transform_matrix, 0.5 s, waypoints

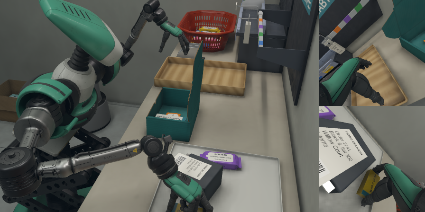R 610 -385 802, -1 -17 -98, 100 -5 0, 83, tips 14 -3 126, 23 94 126, 6 97 125, -10 40 64, -21 39 57. L 400 421 953, 0 0 -100, -100 0 0, 96, tips 15 12 123, 21 -106 124, 4 -106 125, -13 -107 122, -28 -104 102. Base. Camera 699 -1048 1521, -21 84 -50, 97 24 0
right matrix: 0.046 0.999 -0.005 0.610 0.984 -0.046 -0.175 -0.385 -0.175 0.003 -0.985 0.802; gripper: 0.083; thumb: 0.014 -0.003 0.126; index: 0.023 0.094 0.126; middle: 0.006 0.097 0.125; ring: -0.010 0.040 0.064; little: -0.021 0.039 0.057
left matrix: 0.000 -1.000 -0.001 0.400 -1.000 0.000 -0.001 0.421 0.001 0.001 -1.000 0.953; gripper: 0.096; thumb: 0.015 0.012 0.123; index: 0.021 -0.106 0.124; middle: 0.004 -0.106 0.125; ring: -0.013 -0.107 0.122; little: -0.028 -0.104 0.102
base: 0.000 0.000 0.000

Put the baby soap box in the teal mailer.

right matrix: 0.045 0.999 -0.003 0.610 0.984 -0.045 -0.174 -0.384 -0.174 0.005 -0.985 0.820; gripper: 0.064; thumb: 0.015 0.009 0.127; index: 0.023 0.085 0.126; middle: 0.006 0.091 0.125; ring: -0.009 0.040 0.059; little: -0.021 0.040 0.054
